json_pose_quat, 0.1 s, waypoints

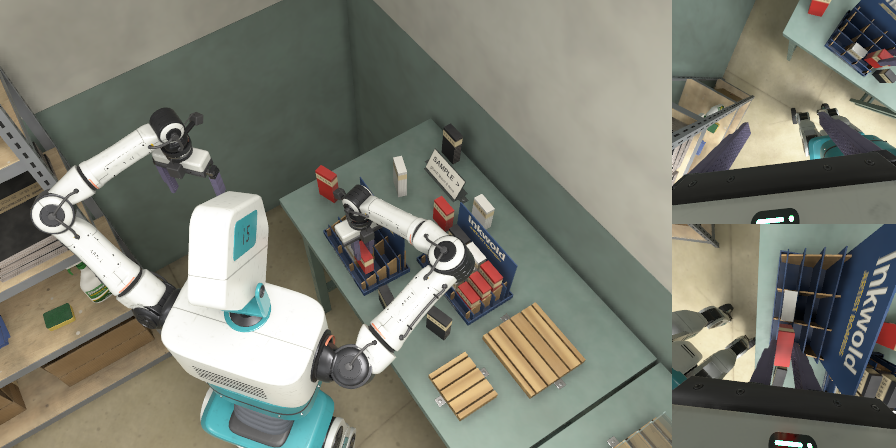R 444 -123 148, 1 0 -100, 75 -67 1, 27. L 347 269 412, 0 0 -100, 0 -100 0, 128. Base. Camera -379 -468 1716, 48 24 -84, 33 -94 -8
{"right": {"position": [0.444, -0.123, 0.148], "rotation": [0.003, 0.913, 0.408, 0.003], "gripper": 0.027}, "left": {"position": [0.347, 0.269, 0.412], "rotation": [0.000, 1.000, 0.000, 0.000], "gripper": 0.128}, "base": [0.000, 0.000, 0.000]}

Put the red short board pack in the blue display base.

{"right": {"position": [0.444, -0.123, 0.127], "rotation": [0.005, 0.915, 0.404, 0.001], "gripper": 0.000}, "left": {"position": [0.348, 0.268, 0.411]}}
